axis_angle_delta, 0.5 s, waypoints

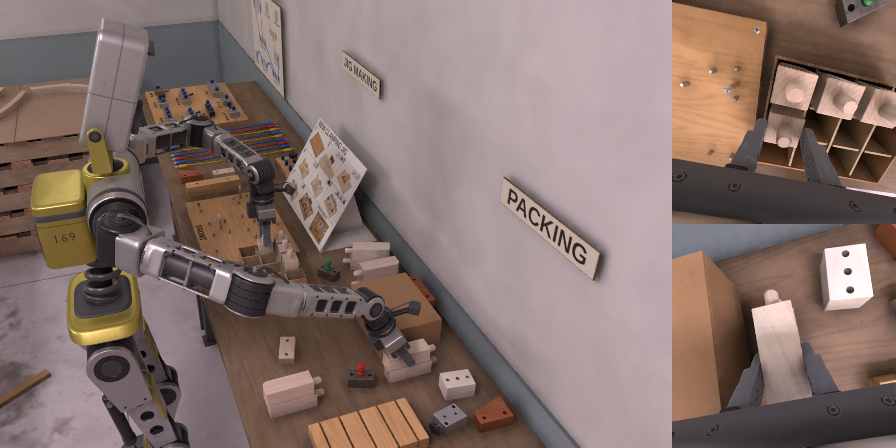R 636 -374 59, 50 2 -87, 3 -100 0, 40. L 419 130 126, -1 0 -100, -2 -100 0, 40. Base. Camera 110 -1416 1136, 27 81 -53, 95 -32 0

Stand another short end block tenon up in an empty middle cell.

right position: -1.8 2.5 6.5; rotation: 0.19 0.03 0.98 9.4; gripper: 2.9
left position: 1.1 -3.1 5.9; rotation: -0.99 0.06 -0.11 10.1
base: 0.0 0.0 0.0
